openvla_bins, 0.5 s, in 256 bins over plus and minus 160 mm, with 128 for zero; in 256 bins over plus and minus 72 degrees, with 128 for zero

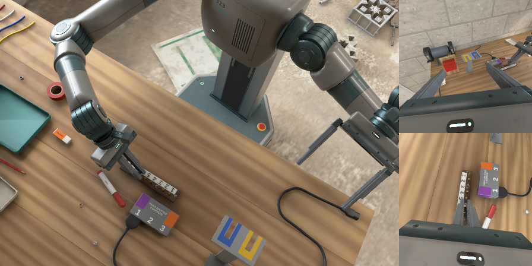R -182 121 1072, 36 61 71, -52 76 -39, 9. L 285 113 817, -69 71 14, -68 -70 21, 128. Base. Camera 1079, 8 -41 -91

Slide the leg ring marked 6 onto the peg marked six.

128 130 133 128 128 128 0 128 128 128 128 128 128 255 128 128 128
